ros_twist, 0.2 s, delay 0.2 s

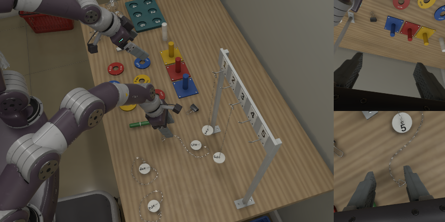R 535 123 854, 34 -12 -93, -30 -95 1, 52. L 472 278 1152, 55 11 -83, -18 98 1, 94. Camera 421 -480 1875, 10 55 -83, 98 -22 -3

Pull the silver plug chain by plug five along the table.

right_twist: {linear: {x: 0.000, y: 0.000, z: 0.000}, angular: {x: 0.00, y: 0.00, z: 0.00}}
right_gripper: {position: 0.052}
left_twist: {linear: {x: 0.000, y: 0.000, z: 0.000}, angular: {x: 0.00, y: 0.00, z: 0.00}}
left_gripper: {position: 0.093}
